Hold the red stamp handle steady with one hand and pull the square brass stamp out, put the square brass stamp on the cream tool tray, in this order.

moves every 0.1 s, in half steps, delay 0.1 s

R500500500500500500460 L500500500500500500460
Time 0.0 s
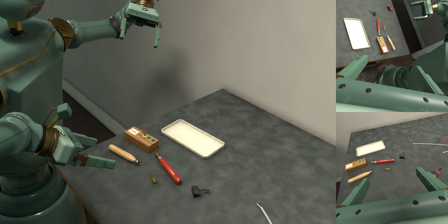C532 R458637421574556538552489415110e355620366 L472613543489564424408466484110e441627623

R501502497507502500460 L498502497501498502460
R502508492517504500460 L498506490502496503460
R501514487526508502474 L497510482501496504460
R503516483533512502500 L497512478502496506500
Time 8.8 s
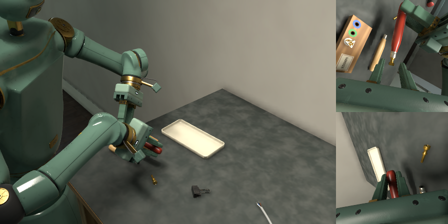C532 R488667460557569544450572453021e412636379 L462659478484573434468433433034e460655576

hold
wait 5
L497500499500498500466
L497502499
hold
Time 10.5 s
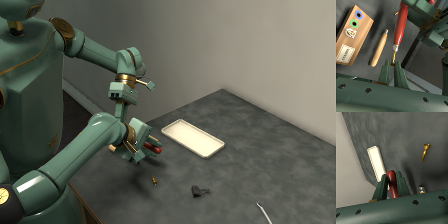C532 R488667460557569544450572453021e412636379 L456659482485573434468433433011e458657579

hold
hold
hold
R505502494492504506500 L523502516508500494500
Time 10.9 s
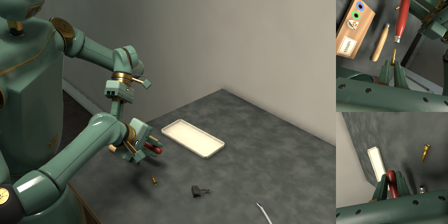C532 R488667460557569544449572453021e412636380 L454658483485573434468433433011e458657580

R512504486482508513500 L549508532515500487500
R517506483477512519500 L567512541520500484500
R520506479475514520500 L576512542523500481500
R520506476474514518500 L580512537525500480500
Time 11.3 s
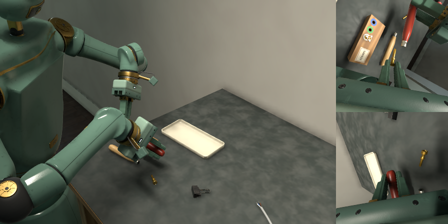C532 R491668458553578534442563448021e417633382 L463660488490580441463442427011e461651583

R517506476472514519500 L583512532524498478500
R517504476473514521500 L585512524526498477500
R518502477473514521500 L583512518526500477500
R517504479472514519500 L583510508525500480500
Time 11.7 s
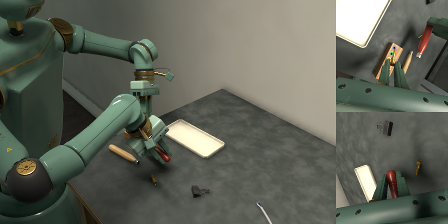C532 R495670452544589512429543444021e427625388 L481663495503590456456462418011e466640585

R517504479472514519500 L586510501525500480500
R516502477472514519500 L585510497526500477500
R516504477472514519500 L583514493523500477500
R517510479474514518500 L571532494519500482500e513478462
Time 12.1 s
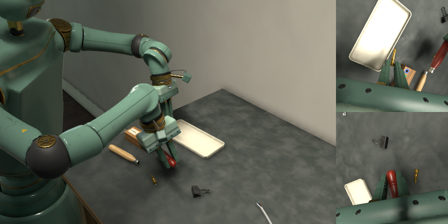C532 R499671447530595489418520446021e436617398 L499666496516595474452485414011e471630578

R515520480475512517500 L553550495514500485500e508490470
R510536486484508511500 L529554497509500492500e503500483
R504548495492504506500 L508548497e498512494
R500544500 L498534497
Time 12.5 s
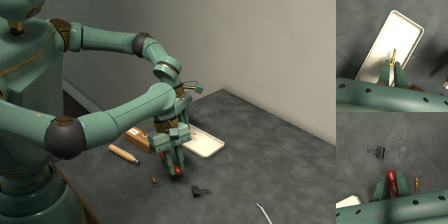C532 R502675443517594471413501451021e442614408 L512675496526596485451500413011e473628571

R498530501 L496524498499500498500
R500514500 L497514499
hold
hold
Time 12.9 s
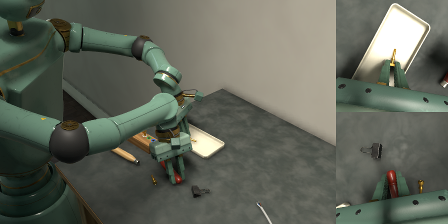C532 R503683443516594470412500452021e442618409 L511680496526595485451500413011e472630571

R498498501500500500523 L498498501500500500523
hold
L500496500
R498494501 L497492499
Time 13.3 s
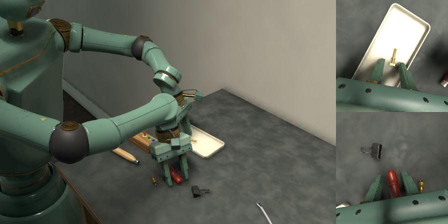C532 R503683443516594470412500452044e442618409 L511680496527595485451500413034e472630571

R495468506 L492468503
R485438510 L485440510
R471418503 L476420524
R457414494 L468414534
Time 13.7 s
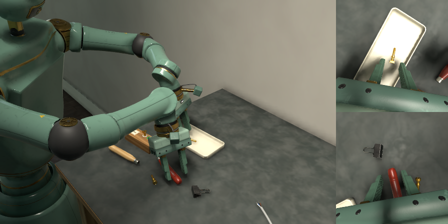C532 R501676444516594470412500452044e442614409 L510674497527595485451500413034e473627573

R449416487500500500500 L464416540
R451426485 L466426538501500502500
R467456491 L478456525
R488484496 L492484510
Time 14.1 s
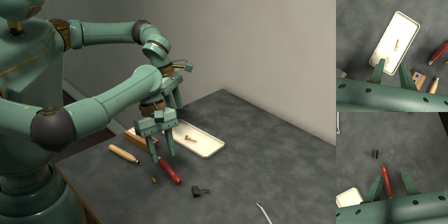C532 R491658442517594470413501451044e437602401 L503655505527595485451500413034e472616582

L499500503
hold
hold
hold
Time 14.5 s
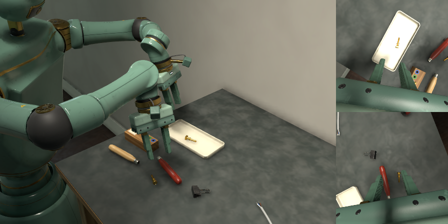C532 R491657441516594470412500452044e437602401 L502655505526595485451500413034e472616582

hold
hold
hold
hold
